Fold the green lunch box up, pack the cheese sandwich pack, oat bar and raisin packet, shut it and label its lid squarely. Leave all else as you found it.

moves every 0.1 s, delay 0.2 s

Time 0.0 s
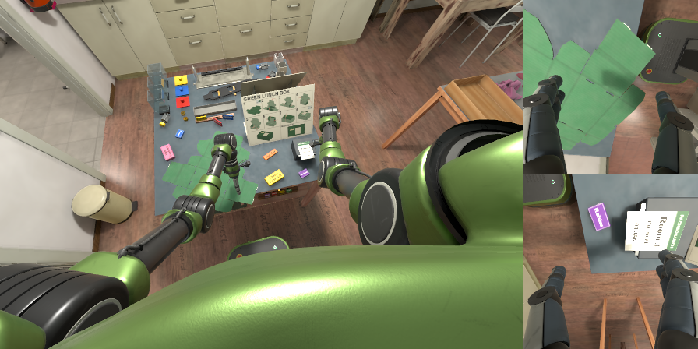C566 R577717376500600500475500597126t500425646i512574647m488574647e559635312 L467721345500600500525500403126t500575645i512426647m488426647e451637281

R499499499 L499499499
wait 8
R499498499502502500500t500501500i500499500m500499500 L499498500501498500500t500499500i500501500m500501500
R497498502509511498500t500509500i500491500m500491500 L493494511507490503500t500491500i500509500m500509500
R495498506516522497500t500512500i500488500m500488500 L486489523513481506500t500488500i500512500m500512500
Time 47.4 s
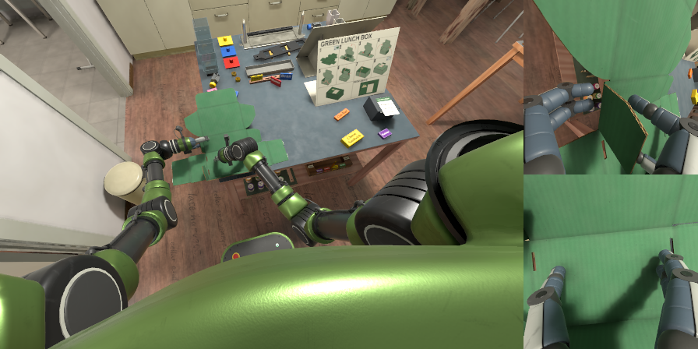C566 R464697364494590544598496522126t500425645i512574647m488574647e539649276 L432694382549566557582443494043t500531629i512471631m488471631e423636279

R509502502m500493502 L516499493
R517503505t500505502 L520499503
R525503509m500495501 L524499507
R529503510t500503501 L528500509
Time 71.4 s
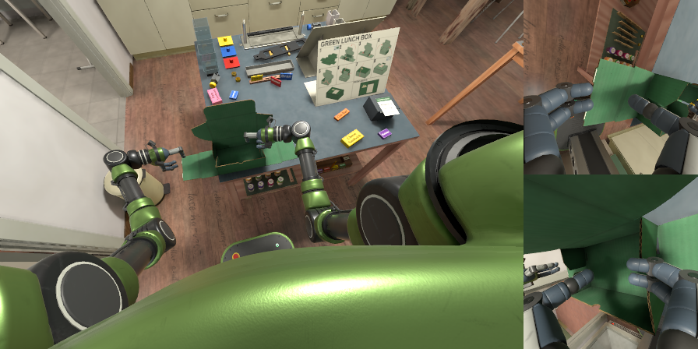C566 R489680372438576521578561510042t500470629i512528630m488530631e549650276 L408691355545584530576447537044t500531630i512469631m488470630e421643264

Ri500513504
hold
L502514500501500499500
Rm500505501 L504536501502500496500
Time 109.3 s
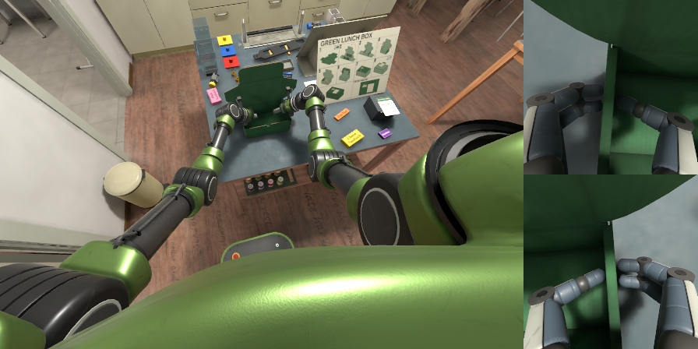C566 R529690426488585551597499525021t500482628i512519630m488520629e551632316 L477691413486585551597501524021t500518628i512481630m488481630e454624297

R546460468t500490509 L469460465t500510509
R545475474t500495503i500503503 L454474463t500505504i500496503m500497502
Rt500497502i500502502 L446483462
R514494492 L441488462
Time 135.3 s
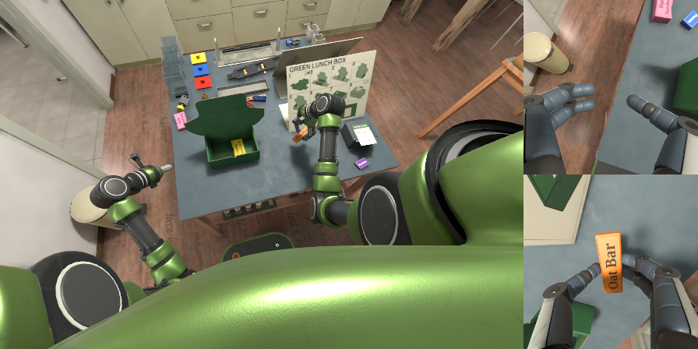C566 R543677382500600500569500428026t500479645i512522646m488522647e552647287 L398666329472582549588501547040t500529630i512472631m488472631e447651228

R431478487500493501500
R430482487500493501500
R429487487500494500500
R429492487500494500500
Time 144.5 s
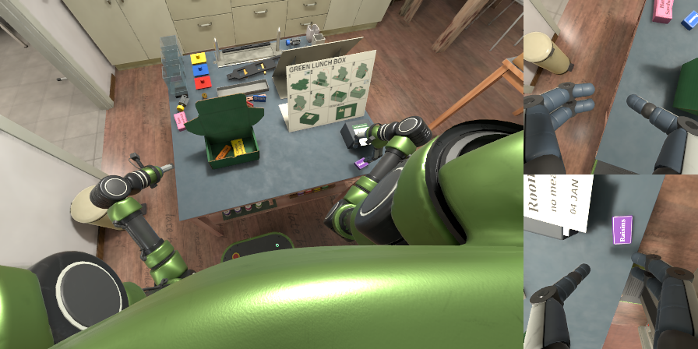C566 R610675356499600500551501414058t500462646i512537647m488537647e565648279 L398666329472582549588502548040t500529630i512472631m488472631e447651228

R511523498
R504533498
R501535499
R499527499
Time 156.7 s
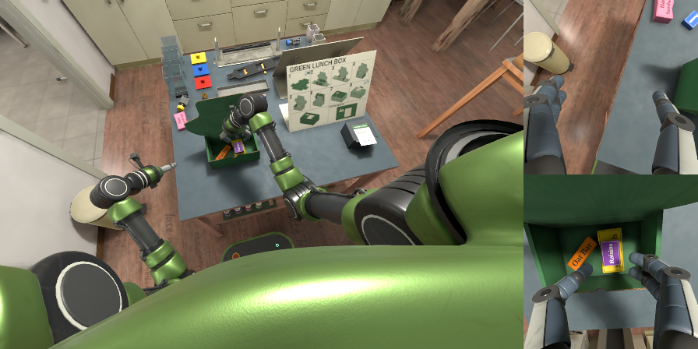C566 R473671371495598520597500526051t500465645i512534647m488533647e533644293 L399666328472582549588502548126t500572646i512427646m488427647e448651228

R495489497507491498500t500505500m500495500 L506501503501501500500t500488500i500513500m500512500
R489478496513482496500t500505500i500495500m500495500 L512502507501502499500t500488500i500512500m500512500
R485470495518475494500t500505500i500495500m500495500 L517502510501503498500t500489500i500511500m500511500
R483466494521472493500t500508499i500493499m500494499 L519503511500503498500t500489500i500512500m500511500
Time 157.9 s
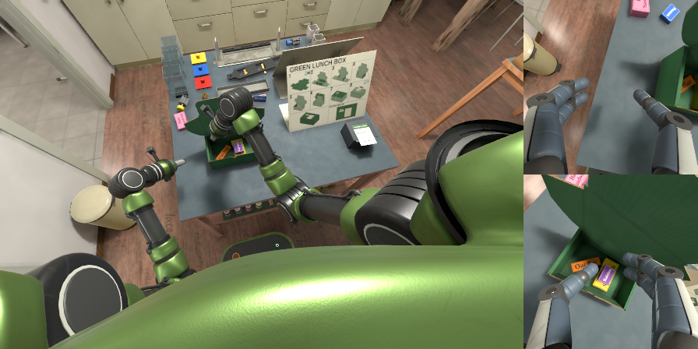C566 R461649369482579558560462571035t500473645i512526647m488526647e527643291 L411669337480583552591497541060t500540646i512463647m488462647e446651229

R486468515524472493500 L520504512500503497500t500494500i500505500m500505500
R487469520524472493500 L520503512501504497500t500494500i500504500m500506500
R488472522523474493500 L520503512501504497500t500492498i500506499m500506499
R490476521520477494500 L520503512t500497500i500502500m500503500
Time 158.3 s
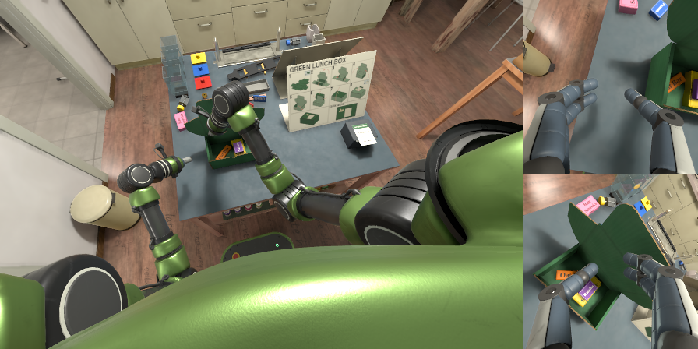C566 R456638373468566568533440573035t500473645i512526647m488526647e525642293 L417670341483584552592494538038t500528646i512474647m488473647e445651230

R493481517516482495500 L521503512500503498500
R495487512512487497500 L521503512500503498500
R497491507 L521503512500504497500t500501500
L520503512501504497500
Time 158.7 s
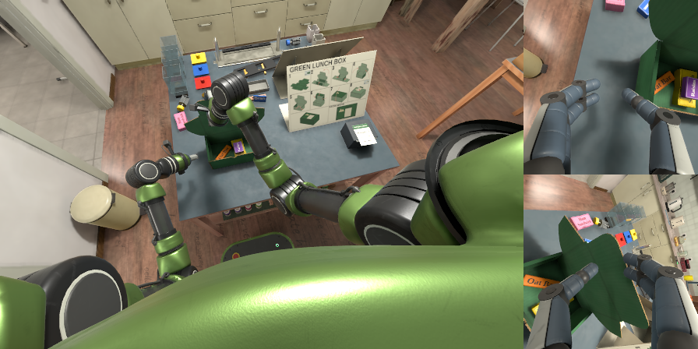C566 R453631379455554571512425564035t500473645i512526647m488526647e523640296 L424671345487584553593492535031t500524646i512477647m488476647e444651231

L520503512501504497500
L520503512501504498500
L520503512500504498500
L520503512500503498500
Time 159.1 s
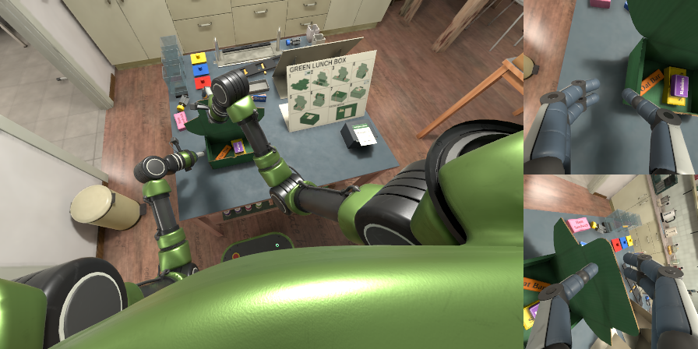C566 R452629381452551571508422562035t500473645i512526647m488526647e523639297 L430672349492584554594489531031t500525646i512477647m488476647e444651234

L520503512500503497500
L520503512501503497500
L520503512501503497500
L519504511500503498500
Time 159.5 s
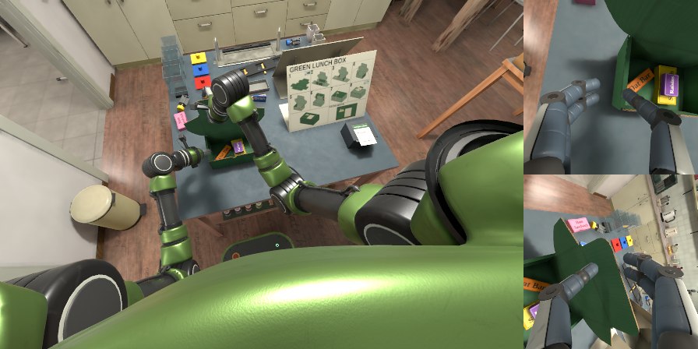C566 R452629381452551571508422561035t500473645i512526647m488526647e523639297 L436673353496584554595487528031t500525646i512477647m488476647e443651236

L514502508500503498500
L509501505500502499500
hold
hold
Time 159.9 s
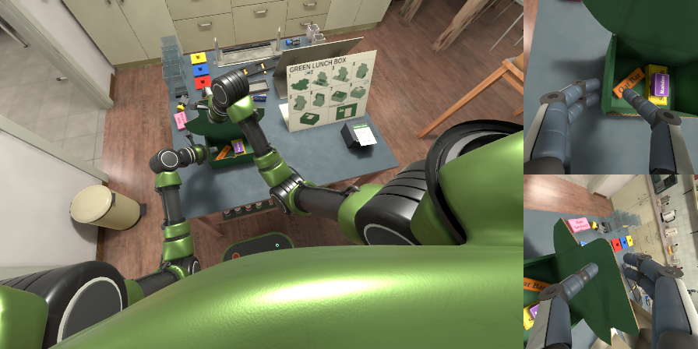C566 R452629380452551571509422562035t500473645i512526647m488526647e523639297 L441675356500584554596485525031t500525646i512477647m488476647e442651239

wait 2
R500500503 L500511503
R500500506 L499522507t500495500i500504500m500505500
R499500509 L499527508i500505500
R499500510 L499524507t500495500i500505500m500506500
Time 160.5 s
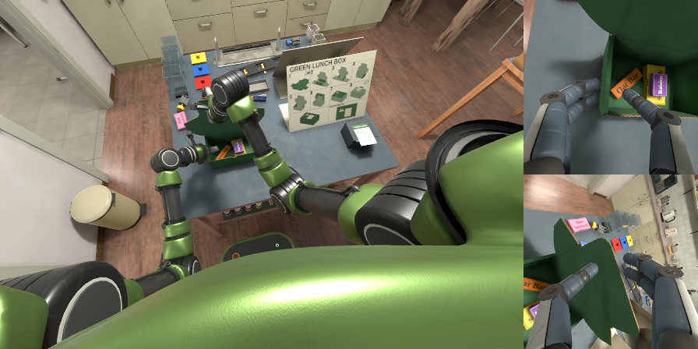C566 R452629380452551571509422562035t500473645i512526647m488526647e523639297 L442675357500584554596484524031t500525646i512477647m488476647e442651240

R498500511 L499519505t500495500i500505500m500506500
R499501510 L499515504t500495500i500505500m500506500
R499503508 L499511502t500495500i500505500m500506500
R500507505 L500506501t500495500i500505500m500501500
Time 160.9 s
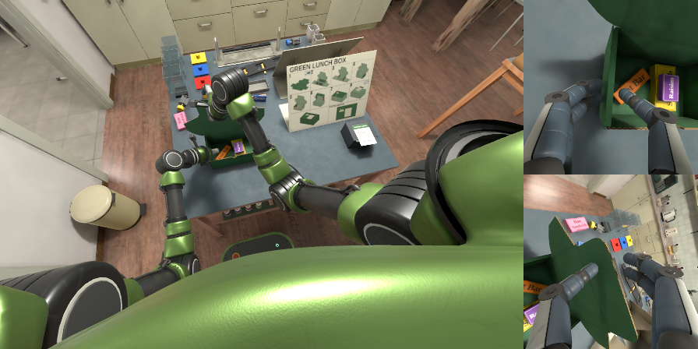C566 R451630384452551571508422562035t500473645i512526647m488526647e522638299 L441683359500584554596484524020t500519646i512482647m488483647e442650240

R500509503 Lt500495500i500505500
R501511501 Lt500495500i500505500
R501512500 Lt500494500i500501500
R501511497 Lt500494497i500505498m500506498
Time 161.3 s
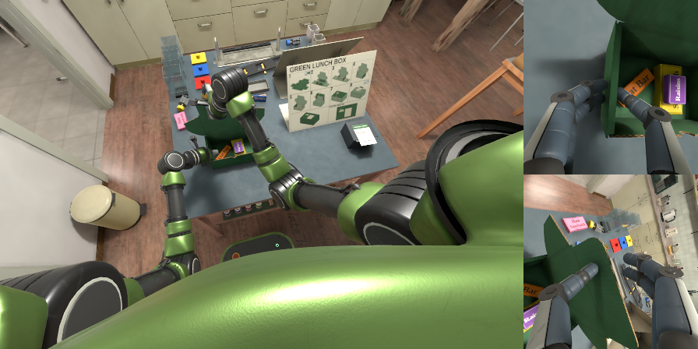C566 R451631386452551571509422561035t500473645i512526647m488526647e522638300 L441686360500584554596484524010t500514646i512487647m488486647e442650241

R503511490 L501502500t500483491i500516493m500516494
R505511481 L500504500t500473482i500525487m500524488
R507513474 Lt500471481i500526486m500526487
R508515472 L501503499
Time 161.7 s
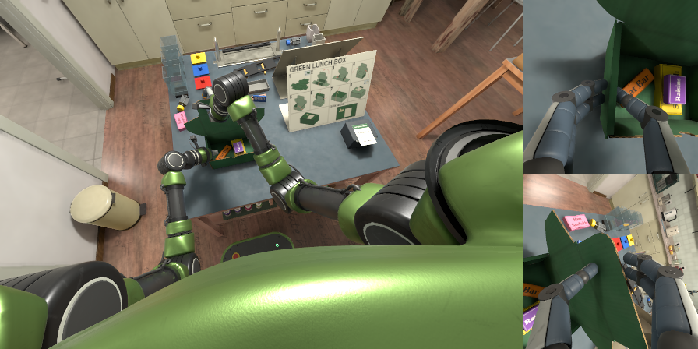C566 R451635386452551571509422562035t500473645i512526647m488526647e523639298 L441686360500584554596484524005t500510645i512488647m488487647e442650241

R507518472
R506521474
R505525479
R504528486500500500500m500494499
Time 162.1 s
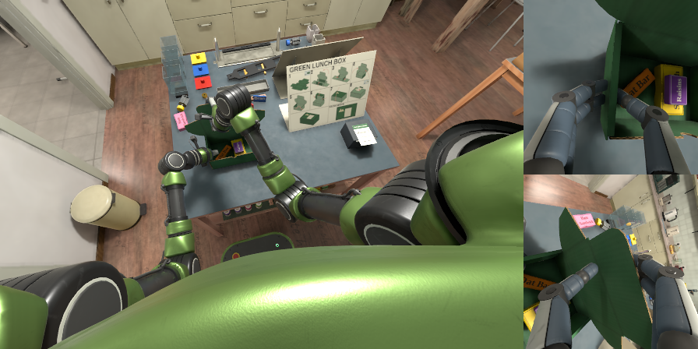C566 R453639378452550572509421561037t500473645i512526647m488529647e527643291 L441687360500584555596485524003t500509644i512489646m488488646e442650241

R501518500505500501500m500493499
R497505514510500503500
R495497524515500504500m500492500
R493495531519500505500m500492500
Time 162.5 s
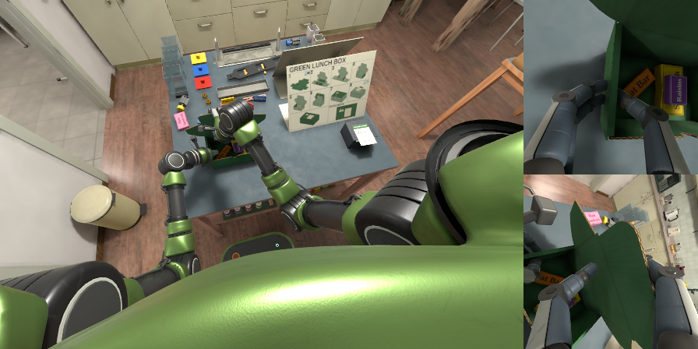C566 R454645373452549572509420560038t500473645i512527647m488530646e531646285 L441687361500584555596485524003t500509644i512489646m488488646e442651242

R493496530522500506500m500491500
R494499528524500507500
R494504524525501506500m500491499
R494509522526502505500
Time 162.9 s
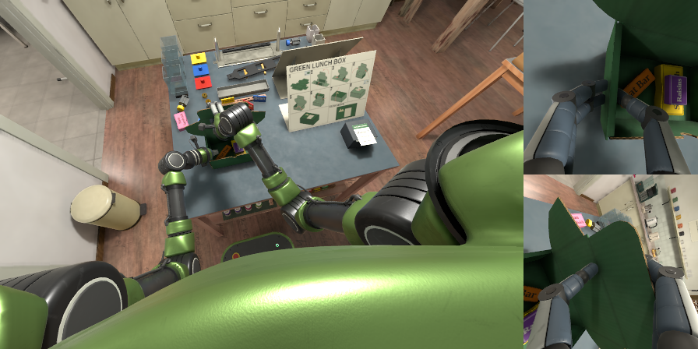C566 R452643382450534580512411545037t500473645i512526647m488528647e531646285 L441687361500584555596485524003t500509644i512489646m488488646e442650242

R494516519527503505500
R496522516527502505500
R497528509523501505500m500497500
R499531502519500504500t500498501
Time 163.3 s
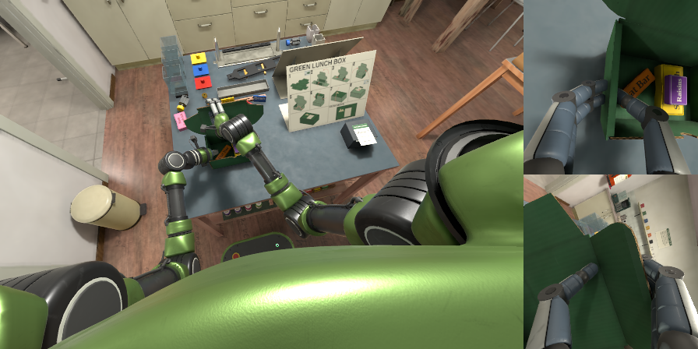C566 R450644389450509586518404520034t500474645i512526647m488523646e534647281 L441687361500584555596485524003t500509644i512489646m488488646e442650242

R500526498m500498500
R502517496m500498500
R510513487497500499500t500496501m500498500
R519512477490501497500
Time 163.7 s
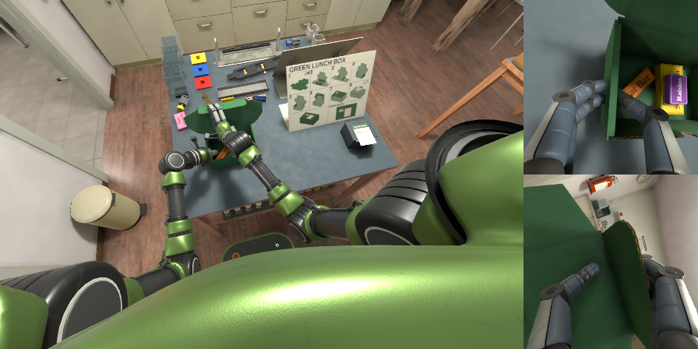C566 R449651391451488586522403499033t500475645i512526647m488524647e537648277 L441687361500584555596485524003t500509644i512489646m488488646e442650242

R526505469486501496500t500495501
R530496465485501496500t500499500m500491498
R529483465486501497500t500501500i500497499m500489497
R527474465489500498500m500489497
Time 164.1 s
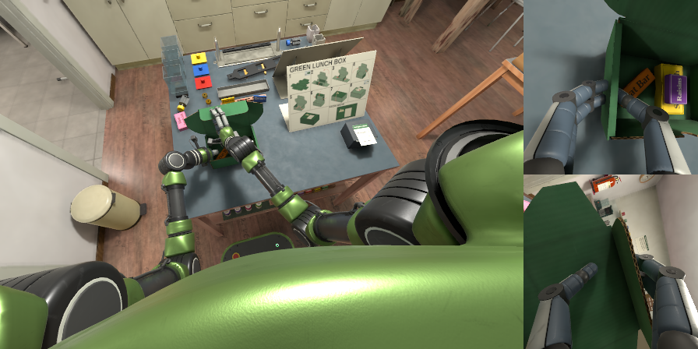C566 R453654386450494587520402504041t500472646i512528647m488531648e541650273 L441687361500584555596484524003t500510644i512490646m488488646e442650242

R527475464491500499500m500489497
R528480461492500499500i500501500
R529485458493500499500i500501500m500496498
R528490459494500499500m500499499
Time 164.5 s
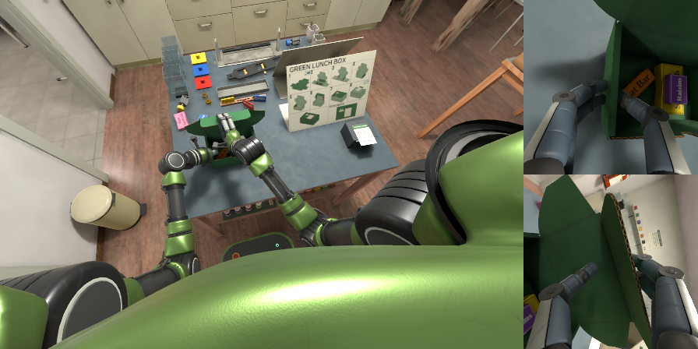C566 R461649375451507587517403517035t500473646i512526646m488523646e546651266 L441687360500584555596485524003t500509644i512490646m488488646e442650241

R521493469496500499500
R513497482m500501500
Rm500502500
Rm500504501
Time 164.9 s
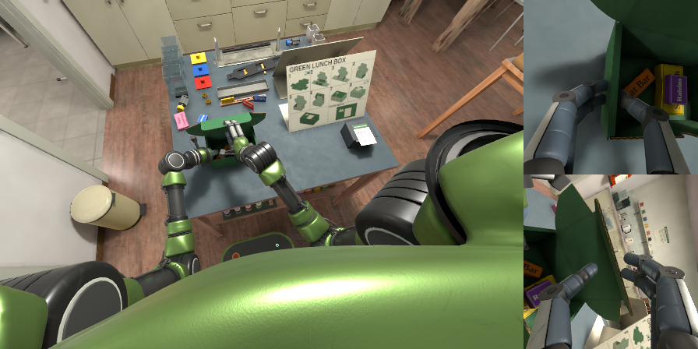C566 R470645363451513586516404524034t500473646i512526646m488521645e553651258 L441687361500584555596485524003t500510644i512490646m488488646e442650242

Rm500504501
Rm500503501
R502499500499501501500t500496500i500504500m500506501 Lt500478487i500519491m500518492
R512500503492505503500t500492499i500508500m500509500 Lt500492497i500507498m500506498
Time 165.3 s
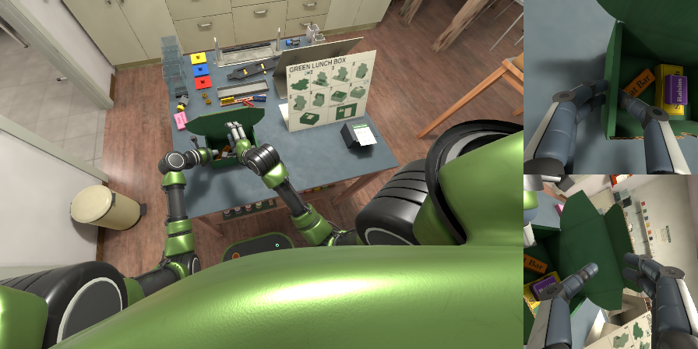C566 R471645361451514586516404525036t500473646i512526646m488525646e554651257 L441687361500584555596485524003t500510644i512490646m488488646e442650242

R524502508483510507500i500507500m500508500 L500501498t500501500i500499500m500499500
R535503511476514509500t500496500 L501492496t500502500i500498500m500498500
R540504513473516511500 L502482494t500503500i500497500m500497500
R541503514472517511500 L503472492t500503500i500496500m500496500
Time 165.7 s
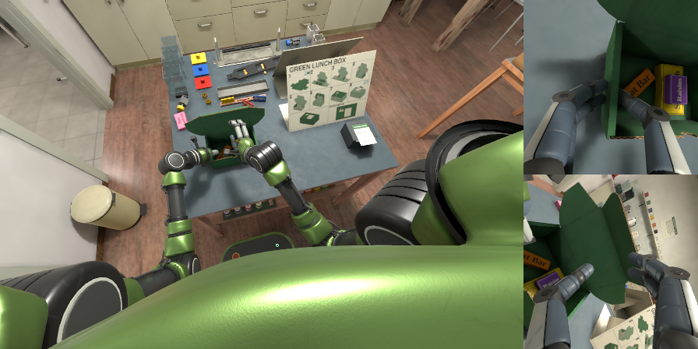C566 R475645362455521587521408533050t500466645i512533646m488533646e554651257 L441686360500584555596484524007t500512645i512489646m488487646e442650242

R541503514471518511500 L503465490t500505500i500496500m500496500
R538502517471518511500 L501462490502502501500t500513500i500488500m500488500
R535501521472517512500 L499460492503505503500t500519500i500481500m500482500
R530499530474512516500 L494462497507511506500t500516500m500486500
